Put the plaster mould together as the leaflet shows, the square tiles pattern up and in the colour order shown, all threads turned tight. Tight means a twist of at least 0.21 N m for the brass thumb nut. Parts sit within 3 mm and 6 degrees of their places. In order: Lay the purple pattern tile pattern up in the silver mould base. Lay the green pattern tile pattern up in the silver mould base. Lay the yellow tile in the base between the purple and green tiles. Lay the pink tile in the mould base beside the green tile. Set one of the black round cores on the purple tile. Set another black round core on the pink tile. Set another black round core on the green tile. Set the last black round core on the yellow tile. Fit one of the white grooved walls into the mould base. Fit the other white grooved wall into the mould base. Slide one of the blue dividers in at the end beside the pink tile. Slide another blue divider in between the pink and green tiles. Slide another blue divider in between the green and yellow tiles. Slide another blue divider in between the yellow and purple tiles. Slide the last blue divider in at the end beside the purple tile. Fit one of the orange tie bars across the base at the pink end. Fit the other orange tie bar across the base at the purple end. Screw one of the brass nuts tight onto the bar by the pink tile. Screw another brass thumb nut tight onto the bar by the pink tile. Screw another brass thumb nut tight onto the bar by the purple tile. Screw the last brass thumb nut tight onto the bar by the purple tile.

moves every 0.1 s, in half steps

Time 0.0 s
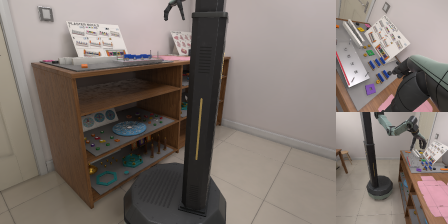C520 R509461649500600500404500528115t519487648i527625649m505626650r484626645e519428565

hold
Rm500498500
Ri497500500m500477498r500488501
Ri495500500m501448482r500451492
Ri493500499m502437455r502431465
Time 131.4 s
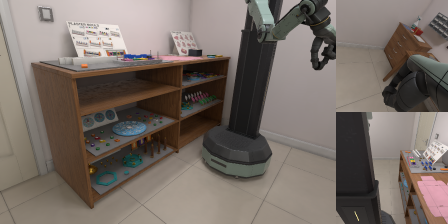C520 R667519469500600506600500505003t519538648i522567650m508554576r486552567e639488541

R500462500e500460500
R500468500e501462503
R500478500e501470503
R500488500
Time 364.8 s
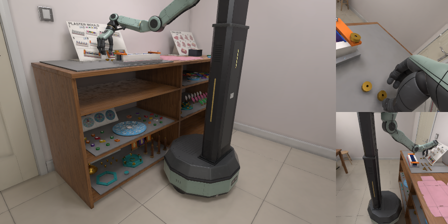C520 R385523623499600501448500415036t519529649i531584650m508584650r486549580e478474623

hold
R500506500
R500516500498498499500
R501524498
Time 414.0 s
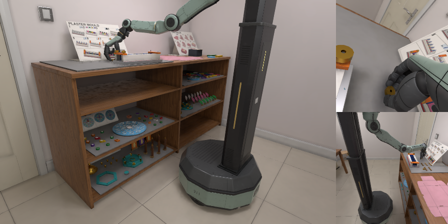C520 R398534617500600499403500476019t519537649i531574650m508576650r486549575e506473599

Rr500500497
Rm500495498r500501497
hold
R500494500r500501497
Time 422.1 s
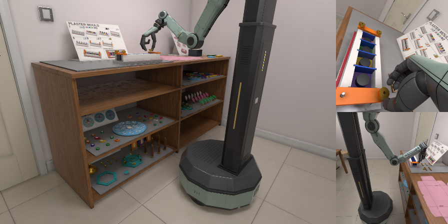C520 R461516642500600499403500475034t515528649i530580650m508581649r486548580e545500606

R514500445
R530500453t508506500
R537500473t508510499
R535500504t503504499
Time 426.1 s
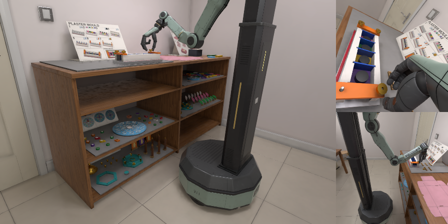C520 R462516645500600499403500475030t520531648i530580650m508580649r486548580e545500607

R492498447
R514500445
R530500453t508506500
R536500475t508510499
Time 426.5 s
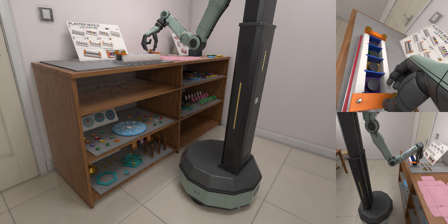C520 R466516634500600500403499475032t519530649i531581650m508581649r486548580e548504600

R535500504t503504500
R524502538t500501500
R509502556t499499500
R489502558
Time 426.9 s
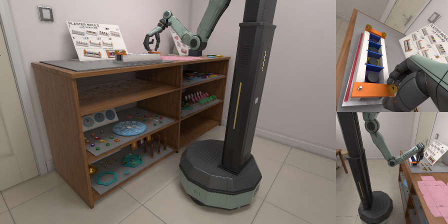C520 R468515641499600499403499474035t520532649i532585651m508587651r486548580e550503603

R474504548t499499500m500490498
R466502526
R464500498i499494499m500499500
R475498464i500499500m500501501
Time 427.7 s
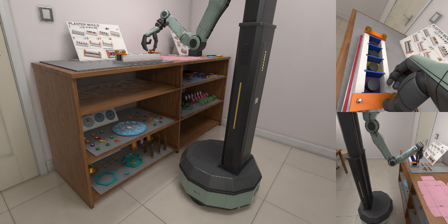C520 R466516634500600500403500475032t519530649i531581650m508581650r486548580e548504600

R535500504t503504500
R524502538t500501500
R509502556t499499500
R488502560
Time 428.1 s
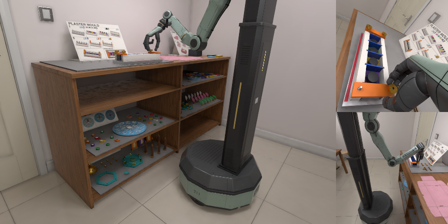C520 R468515641499600499403499474035t520532649i532585651m509587651r486548580e550503603

R473504549t499499500m499490498
R466502526i498494499
R465500496i498494499m500499500
R475498464i500499500m500501500
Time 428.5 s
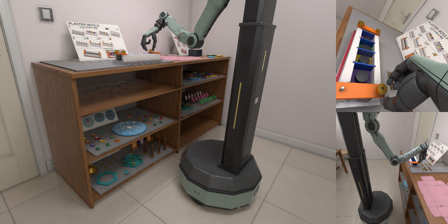C520 R462516645500600499403500475030t520531649i530580650m508580650r486548580e545500607

R492498447
R514500445
R530500453t508506500
R537500473t508510499
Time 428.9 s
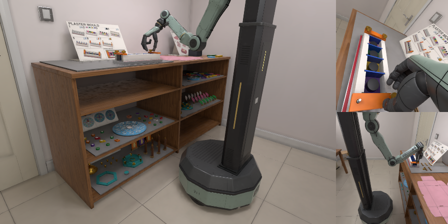C520 R466516635500600500403499475032t519530649i531581650m508581650r486548580e548504600

R535500504t503504499
R524502538t500501500
R513502549t499499500
R506502536
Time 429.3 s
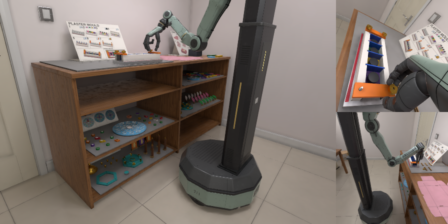C520 R469515640499600499403499475036t520532649i532583651m509590651r486548580e551504602

Rt499499500m499489498
R508504507m499488497
Ri498495499m499487497
R505504512i498494498m499486496
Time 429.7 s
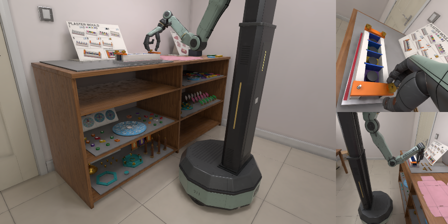C520 R469515641499600499403499475037t519531649i532586651m508588651r486548580e550503603

R489504531i498493498m500484496
R475504539i498491498m500485496
R465502524i497489498m500495498
R465500496i498491498m500505501
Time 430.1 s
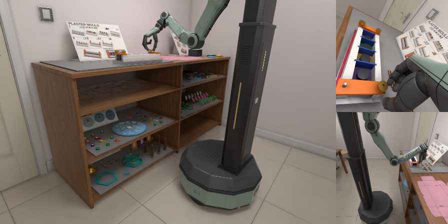C520 R463516646500600499403500475025t519531649i529578649m507573647r486548580e546500607

R481498465i500499500m501508502
R500498449i501504501m501506502
R516500449
R524500459t506505500i501503501m500501501
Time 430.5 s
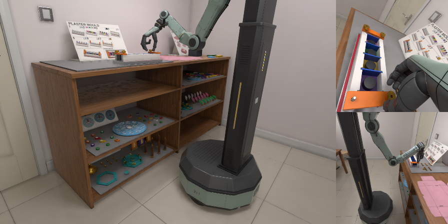C520 R464516637500600499403500475034t517528649i530580649m508581649r486548580e547502602

R527500481t506507499
R526500506t502502500
R518502532
R506502545t499499500
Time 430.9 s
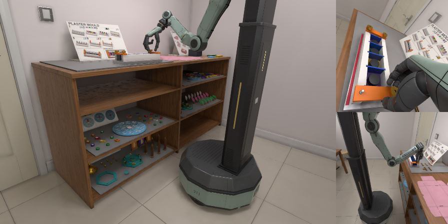C520 R468516639499600499403499475033t520531649i531581650m509587652r486548580e550504601

R490500548
R479500539m499493498
R472500520i499495499
R473500495i499495499m500500499
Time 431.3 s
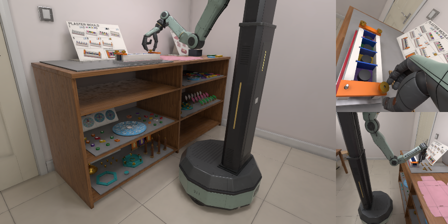C520 R464516645500600499403500475030t520531648i531581650m508580650r486548580e547501606

R482498471i500499500m500501500
R496500456
R511500453
R522500462t506505500
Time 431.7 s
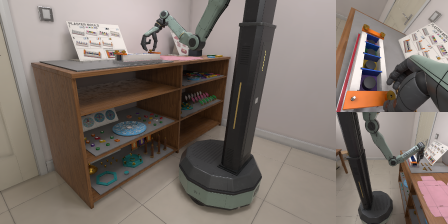C520 R464516637500600499403500475034t517528649i531581650m508581650r486548580e547502602

R527500481t506507500
R527500505t501503500
R518502529t499500500
R504500544
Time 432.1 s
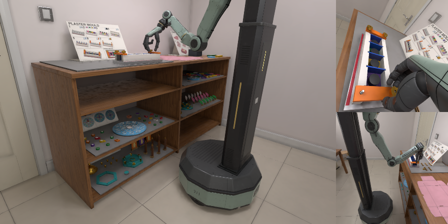C520 R468516639499600499403499475033t520532649i531581650m509587651r486548580e550504601

R490500548
R479502539m500493498
R471500525
R473500498i498496499m500499500
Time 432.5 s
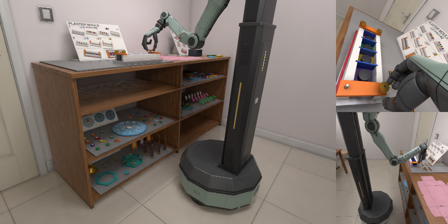C520 R464516645500600499403500475030t519531649i531581650m508580649r486548580e547501606

R482498471i499499500m500501501
R496500456
R511500453m500501500
R523500460t508503500
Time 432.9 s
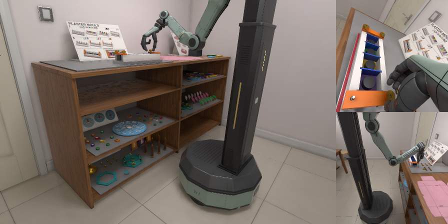C520 R464516637500600499403500475035t516527649i530581650m508581650r486548580e547502602

R528500477t509506500
R527500502t503503500
R519500530t500501500
R505500547
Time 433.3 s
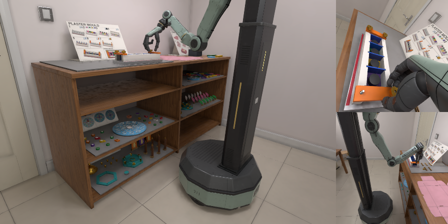C520 R468516639499600499403499475033t520532649i530581650m509587651r486548580e550504601

R489502549m499495499
R479502539m499493498
R473498521
R473498495i500496499m501500500
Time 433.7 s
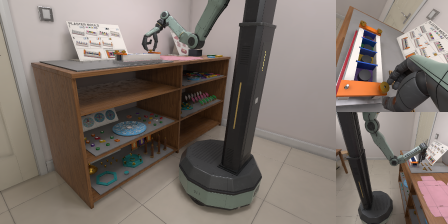C520 R464516645500600499403500475030t520532649i530581650m508580649r486548580e547501606

R481498473i500499500m500501501
R495500458
R513500454t501500500i500501500
R524500459t507503500
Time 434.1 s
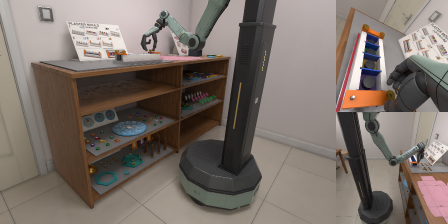C520 R464516637500600499403500475034t517528649i530581650m508581650r486548580e547502602

R529500475t508506500
R522500502
R501502526t500501500
R486502536
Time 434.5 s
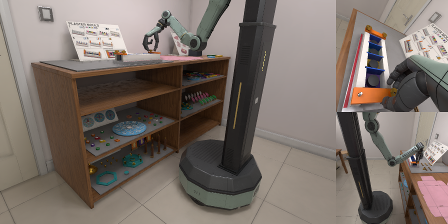C520 R466516639500600499403499475031t521532649i531581650m508582650r486548580e550504601

R487500522t499499500m500499499
Rt499499500
hold
hold
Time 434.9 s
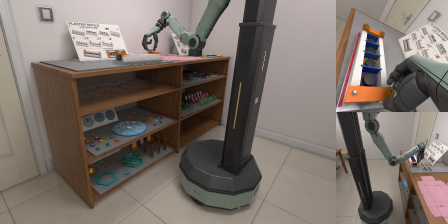C520 R465516640500600499403500475031t520531649i531581650m508581650r486548580e548502603

hold
Rt500501500i500499500
R500500500500502500500t500505500i500495500m500497500
Rt500506500i500495500m500496500
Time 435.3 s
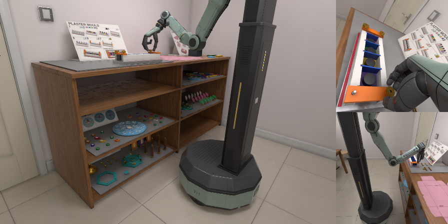C520 R465516640500600499403500476026t520534649i531578650m508579650r486548580e548502603

R500500500500502500500t500505500i500494500m500496500
R500500500500502500500t500501500i500494500m500496500
R500500500500502500500i500494500m500496501
R500500500500502500500i500500499m500495500
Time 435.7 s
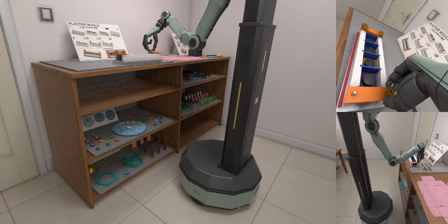C520 R465516640500600499403500478021t519535649i531574651m508575650r486548580e548503603

R500500500500504500500t501514497i499494498m500496498r500500499
R502500501500512500500t502526492i498488496m500492495r500500496
R500500500500522500500t503527491i498487496m500491495
R500500500500530500500t503523492r500500496
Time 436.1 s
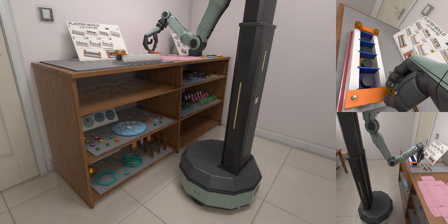C520 R466516640500600499401500490017t518538649i531573650m508574649r486548576e549504601

R498500499500532500500t504525491i497486495m499489495r500500497
R497500501500534500500t505524492i497487496m499489496r500500497
R499500502502534501500t507527490i497486495m499488495r500501497
R499498502503534499500t508531489i497486495m499487495r500501497
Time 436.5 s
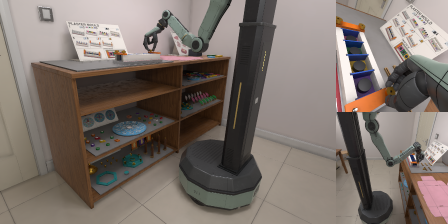C520 R465516640499600499401500515016t516538648i531572650m508574649r486549572e552506596

R499500502501536498500t509533487i497484494m499485493r500501497
R499500502500536500500t510533487r500501497
R499498502500534500500
R499500502502534501500t511533487r500501498
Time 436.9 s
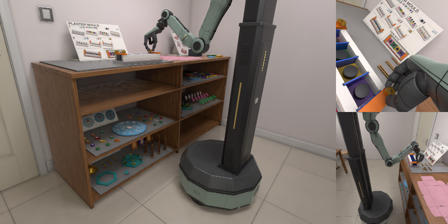C520 R465516640499600499408500540016t515538648i532571650m508574649r486550569e553507593

R499500502502536501500
R499498502501536498500
R499500502501536498500
R499500502500536500500t513533487i496484494r500501500
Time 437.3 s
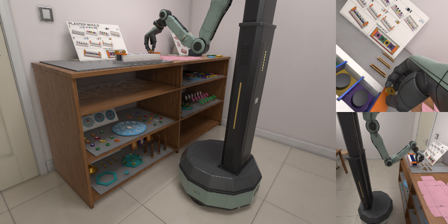C520 R465516640499600500422500563015t514538648i532571650m508574649r486551568e553508589

R501498503500536500500
R501500503500536500500t515533487
R501500503501536498500
R502498501501536498500
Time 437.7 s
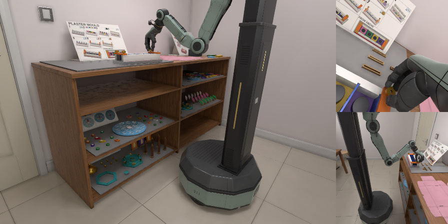C520 R465516640499600500441500581015t514538648i532571650m508575649r486552568e551508587

R502500501500536500500t517534487m499484493
R501500503500536500500
R502498501501534498500
R502500501501522498500t519534486i495483493
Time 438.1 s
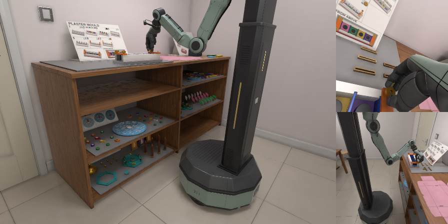C520 R465516640499600500462499592015t513539648i532571650m507575649r486552568e548507586

hold
R502498501t521534486
hold
hold
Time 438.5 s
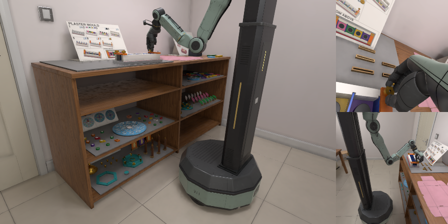C520 R466516640499600500463499593015t516538648i531574650m507571648r486552568e547507586

Rt519534486i497480493m500489495
R498500499500500500500
Ri496479492
hold
Ri495477491m500492496
Rt511521493i497486495m500495497
